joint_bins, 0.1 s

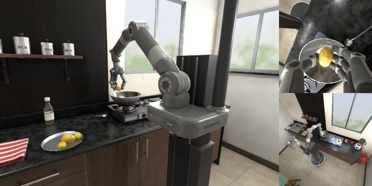R joints 82 39 -13 74 -21 87 -60, 46 -626 1130, -6 10 -99, 50 -86 -11, 38, tips 0 -30 176, 30 28 178, 0 31 179, -30 24 177. Torso joints 855. Base. Camera 585 495 1346, -54 -81 -21, -83 55 1

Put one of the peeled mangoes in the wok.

135 132 127 122 129 131 122 39 128 128 128 128 128 128 128 128 128 128 128 128 128 128 128 128
